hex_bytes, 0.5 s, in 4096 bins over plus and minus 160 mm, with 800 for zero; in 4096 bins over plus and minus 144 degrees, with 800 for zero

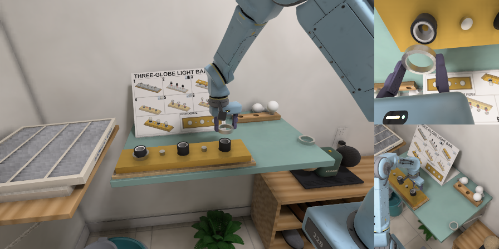R 93 323 630, 0 100 0, -98 0 -19, 56. Camera 432, -3 43 90, 100 6 0

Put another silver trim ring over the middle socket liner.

877CD18007FD8057FA5A4
